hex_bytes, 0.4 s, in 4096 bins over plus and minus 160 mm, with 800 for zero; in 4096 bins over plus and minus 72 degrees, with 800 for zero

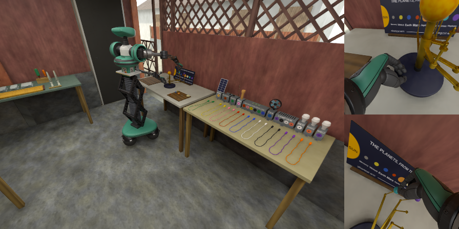R 106 661 2339, 0 100 0, 81 0 58, 0, tips 14 43 124, 16 53 126, 6 43 66, -9 40 59, -21 40 53. L -110 818 2216, 50 84 -20, -38 0 -93, 7, tips 15 -36 124, 24 -57 125, 6 -59 125, -10 -41 66, -22 -39 60. Base. Camera 1659, -1 53 85, 100 1 0

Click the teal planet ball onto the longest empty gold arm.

8067FA84C800800800FFF7F77B68257F48458258018118067F281B7F57FA8108047FA80280E800800800DE380080080080080080080680F801800800800800800800800800800
